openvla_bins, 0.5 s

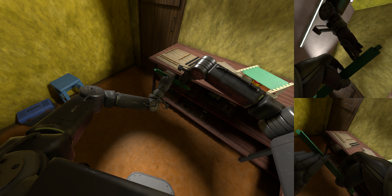R 204 -93 604, -24 56 79, 37 -70 61, 25, tips 13 20 104, 20 58 105, 6 58 105, -9 34 55, -18 33 50. L 149 -112 624, 49 -51 71, -29 67 69, 12, tips 12 -23 104, 13 -57 105, 6 -38 54, -9 -35 48, -18 -34 44. Base. Head 14 49. Camera 1416, 0 -66 -75

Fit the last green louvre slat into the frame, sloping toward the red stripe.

176 129 104 159 104 67 81 128 128 128 128 128 128 128 128 128 128 128 128 128 128 128 126 128 127 121 125 130 0 128 128 128 128 128 128 128 128 128 128 128 128 128 128 128 128 128 128 128 128
